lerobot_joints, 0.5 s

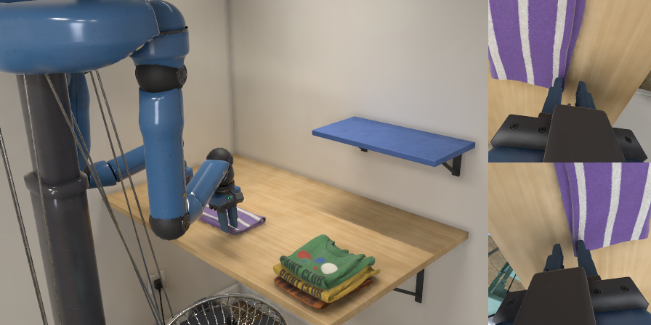R joints -27 -10 115 -3 -100 -64, 363 -83 39, 10 0 -99, 99 1 10, 26. L joints -13 -14 119 -2 -99 -77, 362 159 39, 10 1 -99, -99 -1 -10, 26. Torso joints 672. Base. Camera -617 -1297 815, 62 71 -34, 75 -67 -4
{"right_j1.pos": -26.9, "right_j2.pos": -9.5, "right_j3.pos": 115.0, "right_j4.pos": -2.6, "right_j5.pos": -100.3, "right_j6.pos": -64.2, "right_grip.pos": 28, "left_j1.pos": -12.7, "left_j2.pos": -13.9, "left_j3.pos": 118.8, "left_j4.pos": -1.6, "left_j5.pos": -99.2, "left_j6.pos": -77.2, "left_grip.pos": 28, "t1.pos": 671.8, "forward.pos": 0.0, "left.pos": 0.0, "turn_left.pos": 0.0}

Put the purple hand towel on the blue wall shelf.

{"right_j1.pos": -27.6, "right_j2.pos": -10.2, "right_j3.pos": 119.2, "right_j4.pos": -2.7, "right_j5.pos": -104.0, "right_j6.pos": -63.6, "right_grip.pos": 28, "left_j1.pos": -13.2, "left_j2.pos": -14.8, "left_j3.pos": 123.2, "left_j4.pos": -1.7, "left_j5.pos": -102.7, "left_j6.pos": -76.9, "left_grip.pos": 28, "t1.pos": 671.8, "forward.pos": 0.0, "left.pos": 0.0, "turn_left.pos": 0.0}
